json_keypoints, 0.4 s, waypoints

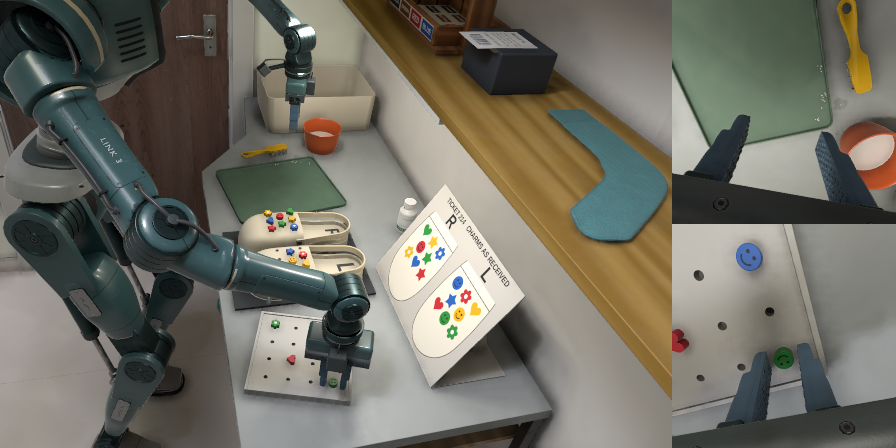R 522 -347 27, -1 0 -100, 99 -11 0, 25. L 389 336 181, 0 1 -100, 0 100 1, 60. Base. Camera 453 -982 868, 5 79 -61, 99 2 10
{"right": {"points": [522.9, -346.1, 147.0, 499.9, -344.2, 27.1, 544.6, -349.0, 26.9]}, "left": {"points": [388.7, 335.5, 300.7, 388.9, 376.3, 181.0, 388.5, 296.4, 180.4]}, "base": [0.0, 0.0, 0.000]}

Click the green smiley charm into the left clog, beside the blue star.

{"right": {"points": [523.0, -345.8, 146.6, 512.6, -345.2, 26.7, 532.5, -347.4, 26.6]}, "left": {"points": [388.8, 335.6, 300.5, 388.9, 376.4, 180.8, 388.6, 296.5, 180.2]}}
